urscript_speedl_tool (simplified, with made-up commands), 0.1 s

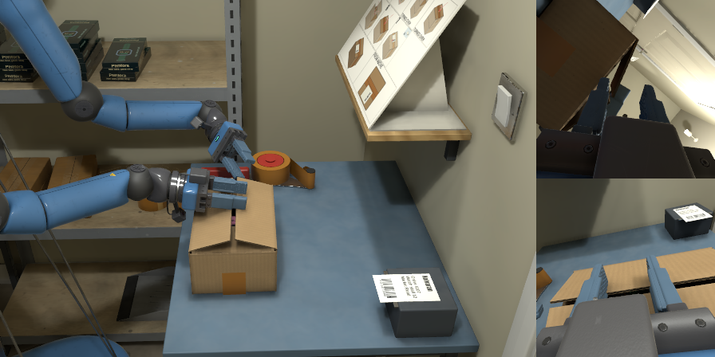R -55 683 1031, 99 15 1, 1 0 -100, 50. L -56 691 1165, 44 19 -88, 50 -86 6, 40. Base. Camera 834, 0 53 85, 100 -1 0

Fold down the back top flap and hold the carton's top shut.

right: speedl(in_tool([-0.053, -0.001, 0.012, 0.00, 0.00, 0.00]), a=5)
right: rq_move(120)
left: speedl(in_tool([0.044, -0.028, -0.102, -0.31, 0.66, -0.86]), a=5)
left: rq_move(147)
set_base([0.000, 0.000, 0.00])
